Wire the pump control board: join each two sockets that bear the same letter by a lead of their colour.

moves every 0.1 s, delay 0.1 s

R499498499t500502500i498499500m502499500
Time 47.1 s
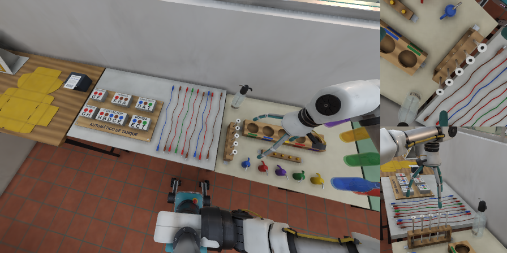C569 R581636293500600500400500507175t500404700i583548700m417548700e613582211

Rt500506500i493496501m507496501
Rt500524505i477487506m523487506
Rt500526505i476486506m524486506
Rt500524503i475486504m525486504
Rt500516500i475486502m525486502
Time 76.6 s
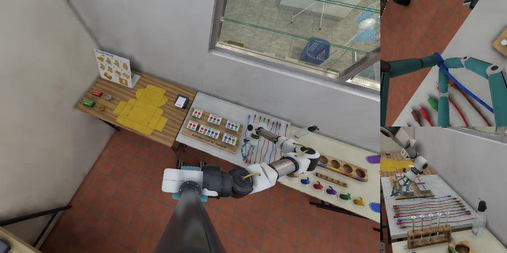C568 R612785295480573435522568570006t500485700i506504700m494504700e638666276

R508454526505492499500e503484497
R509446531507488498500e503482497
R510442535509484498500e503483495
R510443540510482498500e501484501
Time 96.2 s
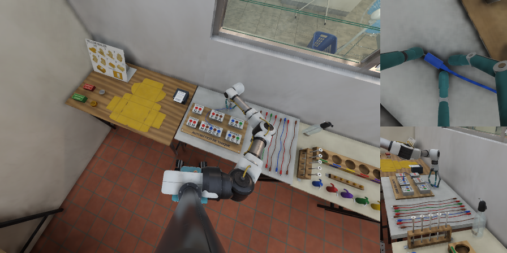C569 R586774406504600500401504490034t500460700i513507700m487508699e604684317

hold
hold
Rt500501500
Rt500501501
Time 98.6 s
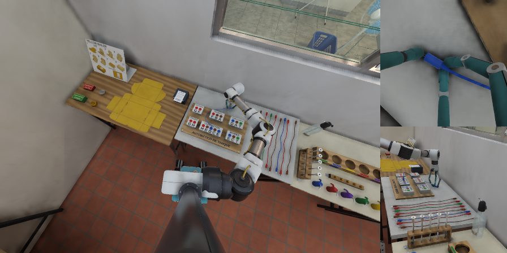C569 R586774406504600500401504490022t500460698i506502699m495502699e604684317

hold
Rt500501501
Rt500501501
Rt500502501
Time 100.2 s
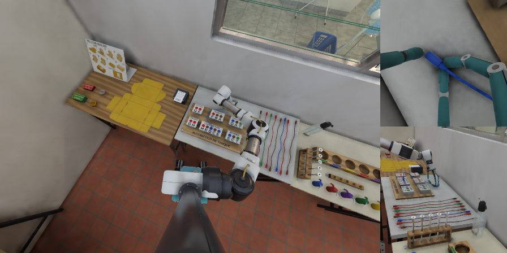C569 R589773406541591504409541491023t500460699i506503700m495503699e597686321

R499498499
hold
Rt500504501
Rt500502501
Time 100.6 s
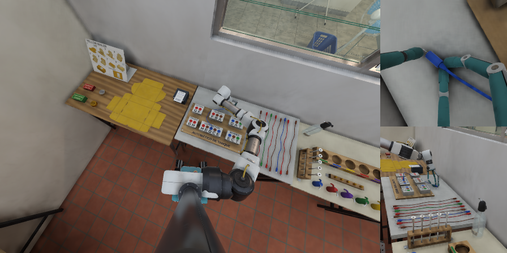C569 R589774406541591504409541491023t500460699i506503700m494504700e597686321

Rt500502501
Rt500503501
hold
Rt500504501
Rt500505500
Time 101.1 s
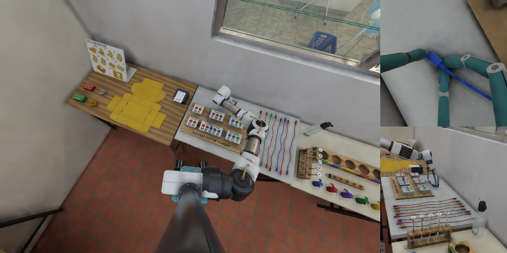C569 R589773406541591504409541491019t500466701i506503700m494504700e597686321

Rt500505500
Rt500506500
Rt500505500
Rt500505500
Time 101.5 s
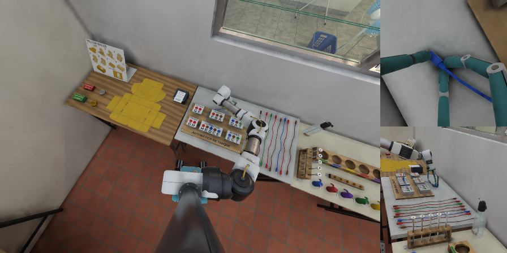C569 R589773406541591504409541491015t500472701i506503700m494504700e597686321

Rt500506499i499500499
Rt500506499i498500498m500499499
Rt500506499
Ri497499499
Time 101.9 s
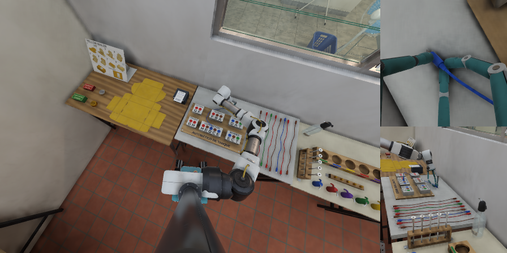C569 R589773406541591504409541491013t500477701i506504699m494504700e597686321

Ri498497500m501497499
Ri498496500m502496498
R499498499500500499500i499495500m504495498
R498498499500500497500i500494500m505494498
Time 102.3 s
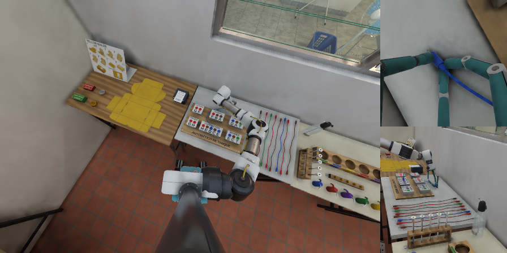C569 R589773406541591504409541491012t500477701i505504700m493504699e597686321

R498498499500500495500
R498498499501500493500
R498499499501500493500
R497499499501500493500
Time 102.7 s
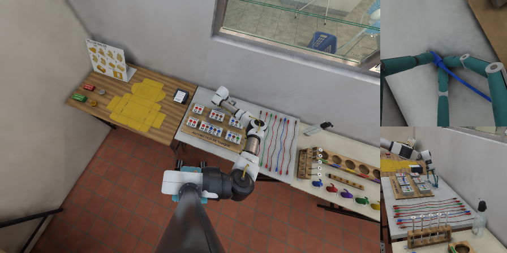C569 R590773406546589504412546491010t500477701i507501700m495502699e596686322

R497499499501500493500
R497498499501500493500
R498498499501500492500
R498498499501500492500
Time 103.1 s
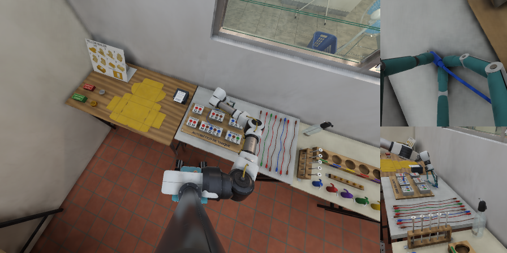C569 R589773406553585505415553492010t500477701i507501700m496501699e593687323

R497499498500500492500
R497499499501500493500
R497499498501500493500
R497499498501500493500
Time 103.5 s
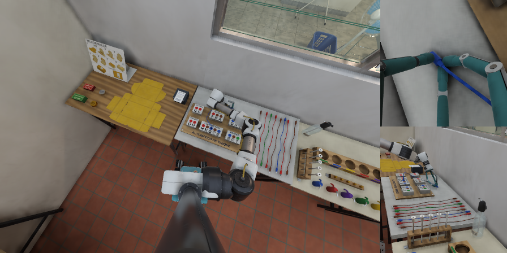C569 R589773406560580506420560492009t500478701i507500700m496501699e590689324

R497499499500500493500
R498499499500500493500e487502506
R498498499501500493500i498504499m498503501
Ri499506499m497506501
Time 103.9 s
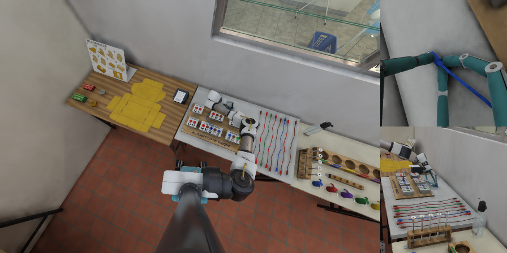C569 R589773406566575506425566493009t500478701i507500700m496501699e586690326

Ri500507499m496507502
Ri500502499
Rt500501500i500498500m500499500
Ri499496500m502496499
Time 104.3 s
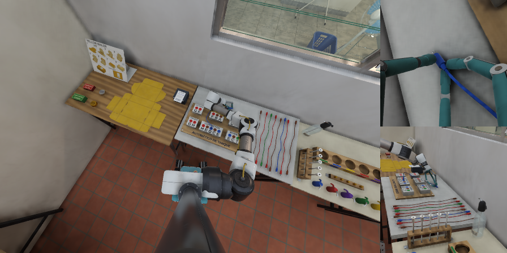C569 R589773406568573507427568493014t500481700i506507699m492508701e585690326

hold
Rm502497499
Rm503497499
Rt500505500m504497498
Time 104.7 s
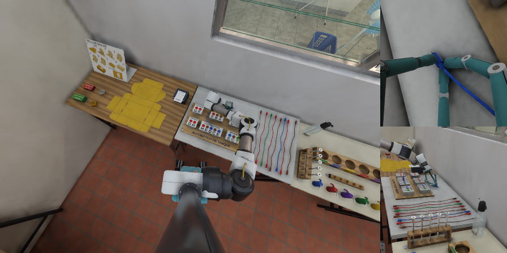C569 R589773406568573507427568493009t500482700i506504699m493504700e585690326

Rm505496498
Ri499499500
Rt500507499i499498500
Rt500508498i498498500m504496498
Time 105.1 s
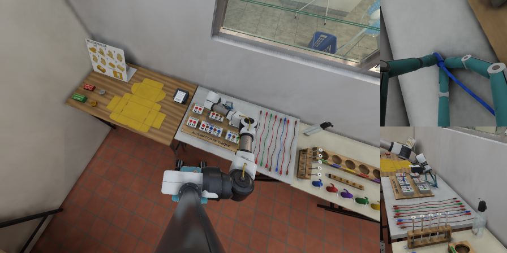C569 R589773406568573507427568493007t500484701i506504700m495504699e585690326

Rt500508497i497497499
Rt500508497i496496498m503494498
Rt500508498i495495498m502493498
hold
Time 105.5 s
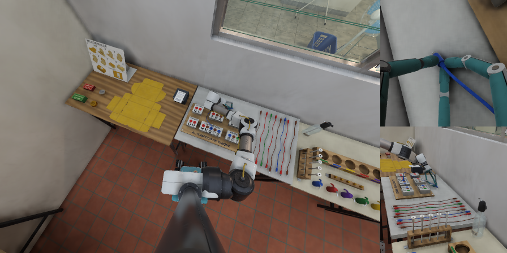C569 R589773406568573507427568493006t500485700i506504700m495504700e585690326

hold
hold
R499490499
R499479499
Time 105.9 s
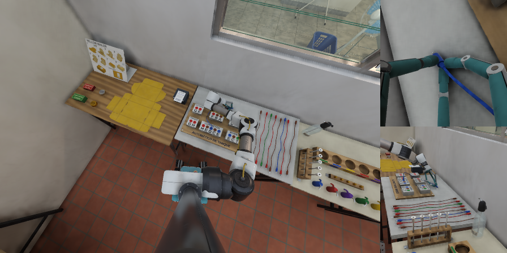C569 R589773406568573507427568493006t500485701i505504700m494504700e585690326

R499462499
R499452499
R499460499
R499475499
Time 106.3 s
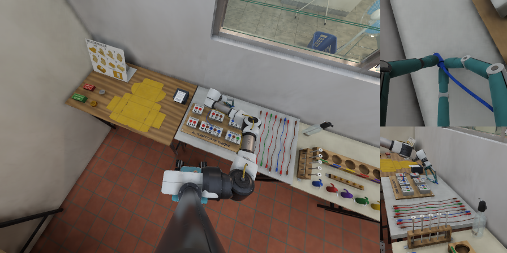C569 R589762406568573507427568493006t500485701i505504700m494503700e588686326

hold
hold
R499497499
hold
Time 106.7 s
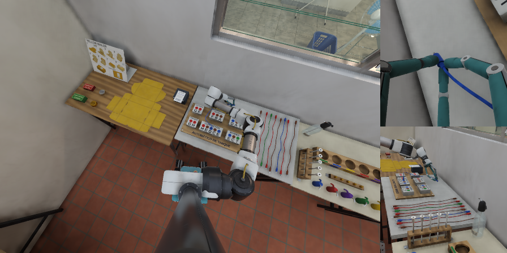C569 R589758406568573507427568493006t500485701i505504700m494503700e590683326

hold
hold
hold
R500484499499500504500
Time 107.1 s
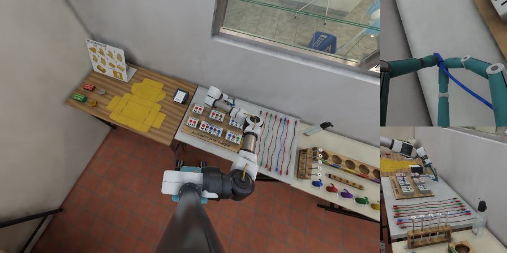C569 R589758406568573507427568493006t500485701i505504700m494503700e590683326

R500469499499500508500
R502452500498500517500e528472493
R504442499497499523500e534466489
R505435498496499529500
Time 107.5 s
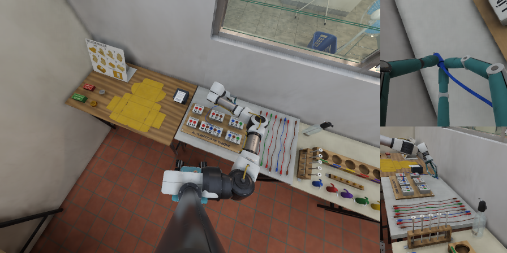C569 R589749406559580506420559492006t500485701i505504700m494503700e595679325

R505433495496499531500
R505434488496499532500
R506437480496499532500
R507445468495499532500
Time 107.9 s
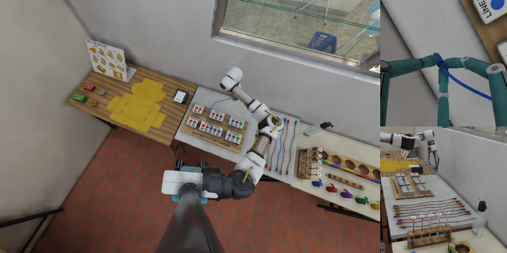C569 R589730404528596502405528489006t500485701i505504700m494503700e607668320

R508456456495499532500
R508473447495499532500
R508489442495499532500e544502444
R508508442495500531500e540507442
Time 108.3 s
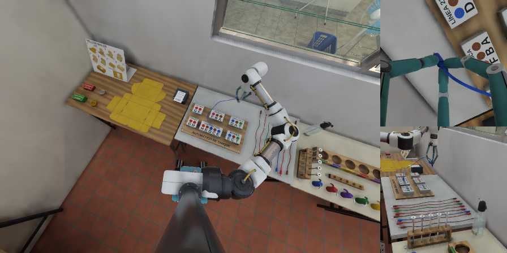C569 R590717390492600497401492487006t500485701i505504700m494503700e620664308

R507524446495500529500e533511445
R505541457496500521500e523514455
R503552469
R500558482
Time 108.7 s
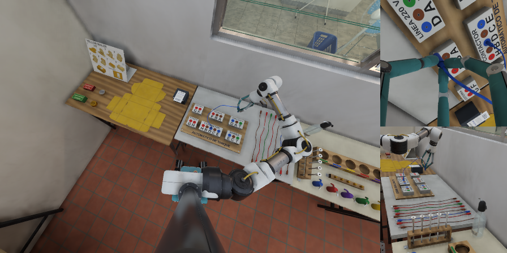C568 R590725374464593492408463488006t500485701i505504700m494503700e631666290

R498559491
R498552496
R499542498
R499526498
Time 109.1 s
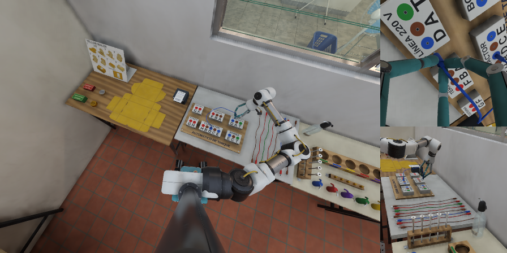C568 R590744370462592491409461488006t500485701i505504700m494503700e632672286

hold
hold
hold
hold
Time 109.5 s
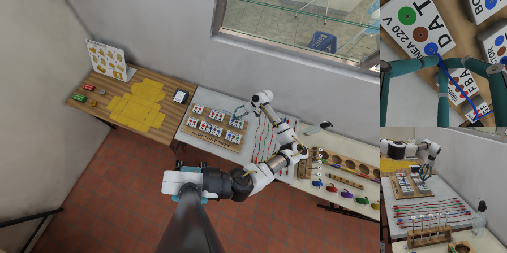C568 R590749370462592491409461488006t500485701i505504700m494503700e632674285

hold
hold
R499500499
R499502499501500500500
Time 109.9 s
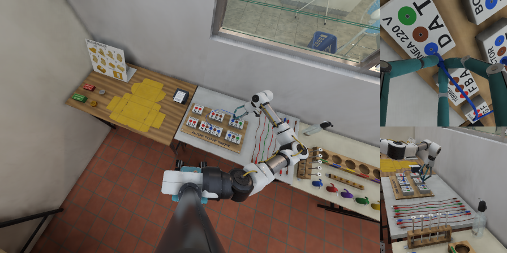C568 R590749370462592491409461488006t500485701i505504700m494503700e632674285

R499504499502500500500
R499504499
R499504499
R499504499
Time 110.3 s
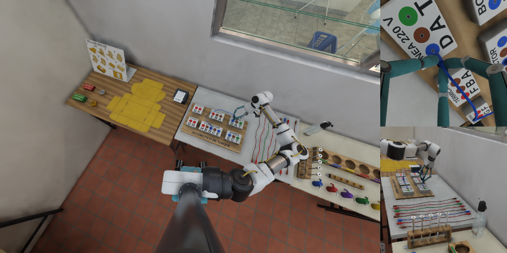C568 R590751370462592493409461488006t500485701i505504700m494503700e632675285

R498504499
R497503499
R497503500
R497502500
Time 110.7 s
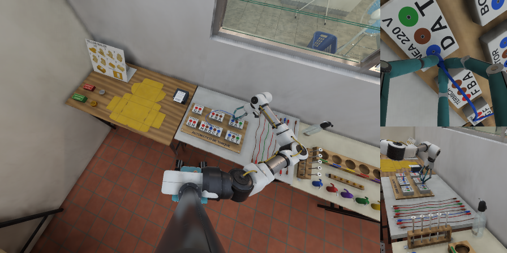C568 R589753370462592493409461488006t500485701i505504700m494503700e632675285

R498503500
R499502499
hold
hold
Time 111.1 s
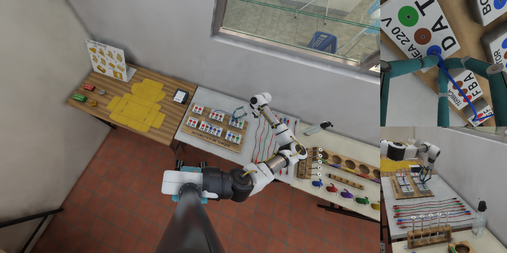C568 R589754371462592493409461488006t500485701i505504700m493503700e632676285

hold
R498498499502500493500
R496497498503499487500
R495496498503499482500
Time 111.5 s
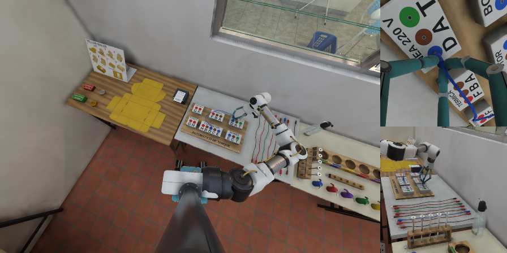C568 R589754371465593494407464487006t500485701i505504700m493503700e632676285

R494496498503500480500
R494496499504500481500
R495497499504500482500
R496497499503500485500
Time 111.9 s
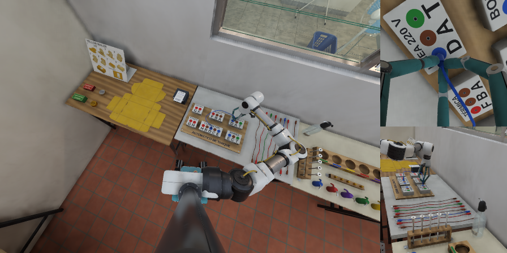C568 R590754370486599497402485486005t500486701i505504700m493503700e632676286

R496498499502500487500e497500506
hold
R497498499501500495500
hold
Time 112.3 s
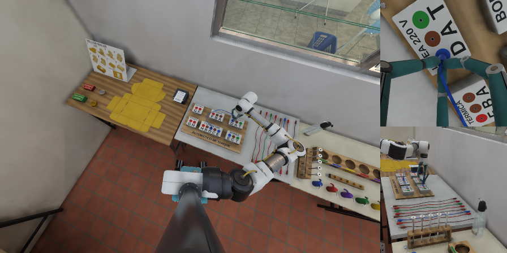C568 R590754371499600500401499485003t500488700i504503700m493502699e631676288

hold
hold
Rt500506499i502500500
Ri503500500m503497499
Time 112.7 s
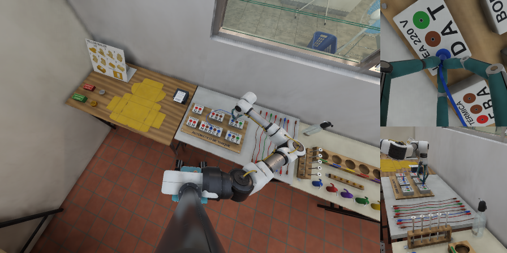C568 R590754371500600500401500486003t500488700i504503700m493502699e631676288

Rt500507498i504500500m502498499
Rt500508497m502498499
Rt500508497i501498499m502498499
Rt500508497i498497499m502498499
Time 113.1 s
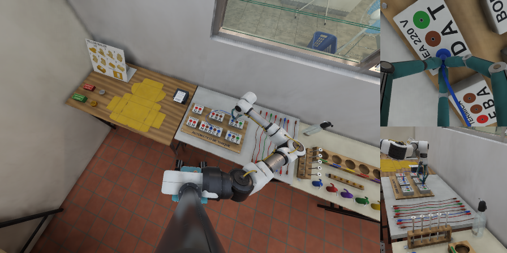C568 R590754371500600500401500486004t500491699i508504700m493504700e631676288

hold
hold
hold
R500501499
R501504499
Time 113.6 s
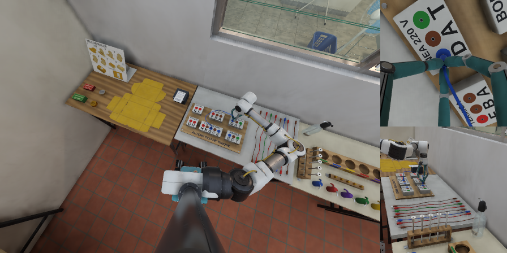C568 R590754371500600500401500486004t500493699i508503699m493505700e631676288

R501506498
R500508497t500503500i496500500
R500509497t500503501i495501501
R500510497i495502501
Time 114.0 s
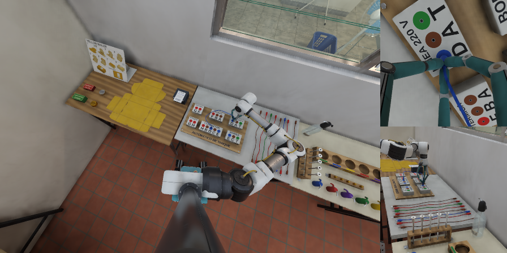C568 R590755371500600500401500485004t500493699i508504700m493505700e631676288

R500512497t500504500
R499513496t500506498i497500500
R499510497t500507497i498498499
hold
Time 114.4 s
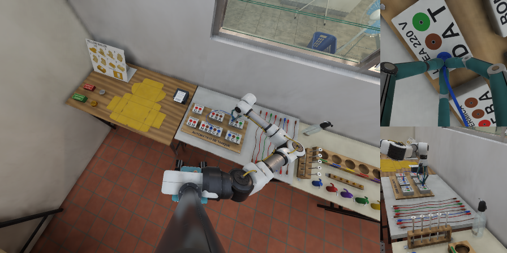C568 R591757371500600501401500485003t500494700i506505700m492506700e631677288

R498504499
R498499499
R498498499
R498498499
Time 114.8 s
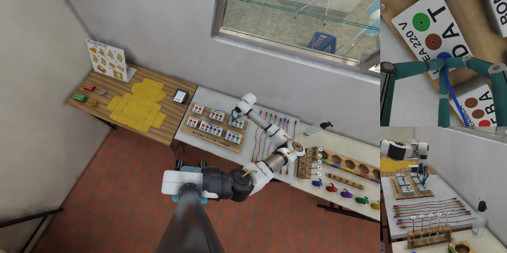C568 R591757371500600500401500486004t500494699i507505700m492506700e631677288

Rt500505498
Rt500504498
hold
Rm503497499
Rt500497499i503502500m497502500
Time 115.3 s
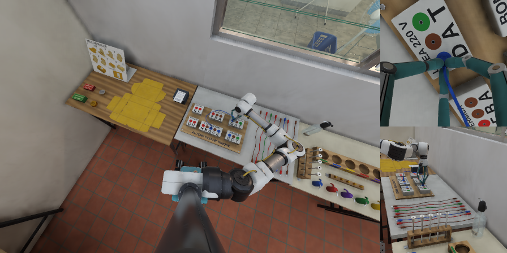C568 R590757370500600500401500486004t500493699i507505700m492505700e630677288

Ri503502499m497502499
hold
Rt500497499i503502500m497502500
Rt500496500i503502500
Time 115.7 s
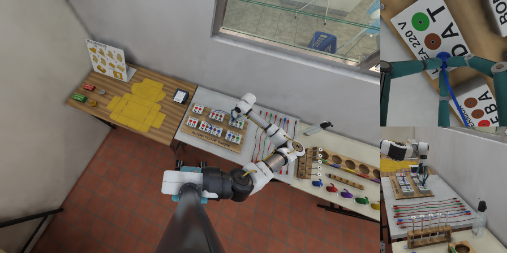C568 R590757370500600500401500485010t500491698i510506699m489507699e630677288

Rt500495501
Rt500493501i502500500m499500500
Rt500494501
Rt500494501
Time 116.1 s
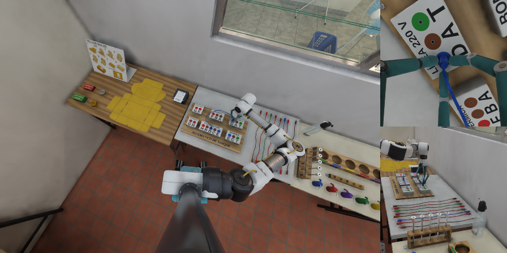C568 R590757370500600500401500485019t500483699i513508700m487508699e630677288

Rt500494501
Rt500495500
Rt500495500
Rt500495500
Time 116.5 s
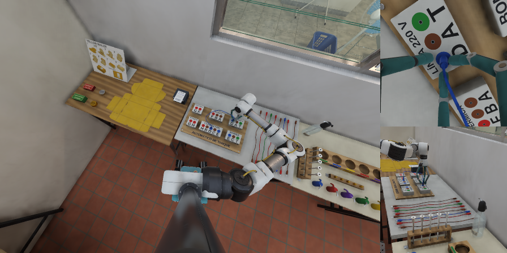C568 R590757370500600500401500486024t500476699i513507700m487508699e630677288

Rt500494500
R499496499t500494500
R499485499t500494500
R499472499t500494500
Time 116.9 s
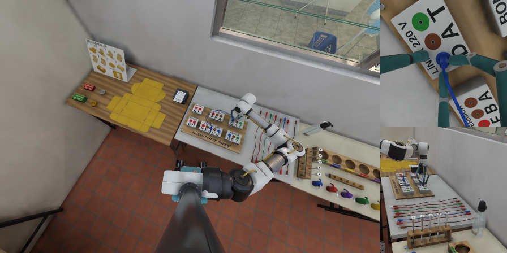C568 R590756370500600500401500486029t500468700i513507700m487508699e630677288

R499455499t500494500
R499443499t500494500
R499433499
R499428499
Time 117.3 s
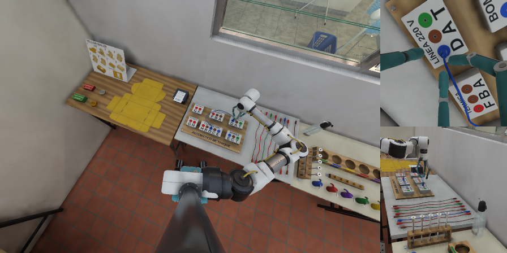C568 R590742370500600500401500486034t500460700i513507700m486508699e631673288

R499426499e501476507
R500427497499502500500e501475506
R503431487499511500500e505475497
R508441474500520500500
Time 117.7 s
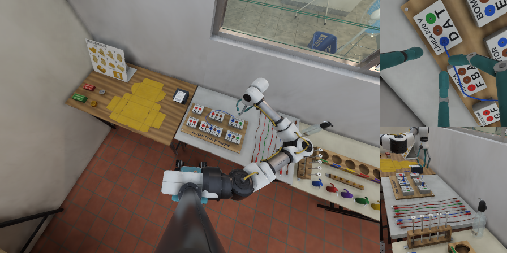C568 R590719370500600500401500487035t500460700i513507700m486508699e632665290

R516463458500529500500
R521486445500533499500
R525504438499536499500
R525514435499537500500
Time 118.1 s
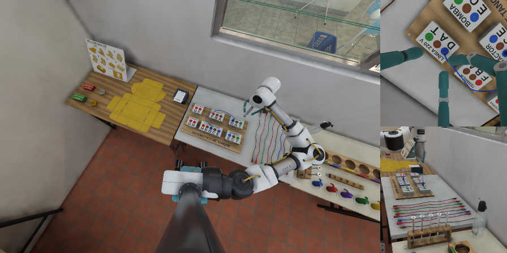C568 R596708357501600501402501518035t500460700i513507700m486508699e637659281

R526517435499538500500
R527518435499538500500
R529519437499539499500
R532520439499539499500
